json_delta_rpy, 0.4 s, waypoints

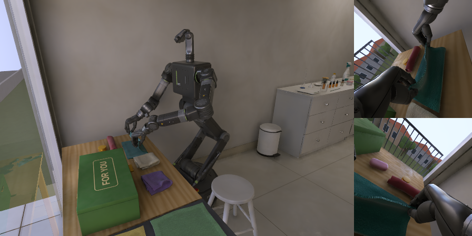R 492 -82 784, 21 -5 -98, 94 -26 22, 0, tips 15 38 125, 21 51 126, 3 49 125, -13 47 122, -27 49 109. L 516 126 782, 7 -12 -99, -51 85 -14, 0, tips 17 -44 123, 22 -58 126, 4 -53 124, -13 -51 122, -27 -53 110. Base. Camera 1001 1274 1419, -53 -77 -35, -82 57 -1

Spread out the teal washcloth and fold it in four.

{"right": {"position": {"x": 21.1, "y": -5.1, "z": -18.7}, "rotation": {"roll": 0.4, "pitch": 1.4, "yaw": 1.4}, "thumb": {"thumb_x": 3.4, "thumb_y": 31.9, "thumb_z": -15.4}, "index": {"index_x": -1.3, "index_y": -19.9, "index_z": -9.2}, "middle": {"middle_x": 1.8, "middle_y": -9.3, "middle_z": -5.6}, "little": {"little_x": 0.1, "little_y": -0.1, "little_z": -0.1}}, "left": {"position": {"x": 20.7, "y": -4.7, "z": -18.5}, "rotation": {"roll": 0.2, "pitch": -0.1, "yaw": 0.9}, "thumb": {"thumb_x": 1.7, "thumb_y": -24.8, "thumb_z": -13.0}, "index": {"index_x": -2.4, "index_y": 18.0, "index_z": -7.5}, "middle": {"middle_x": 0.1, "middle_y": 4.9, "middle_z": -2.5}, "ring": {"ring_x": 0.0, "ring_y": -0.7, "ring_z": 0.0}, "little": {"little_x": 0.1, "little_y": 0.0, "little_z": 0.0}}}
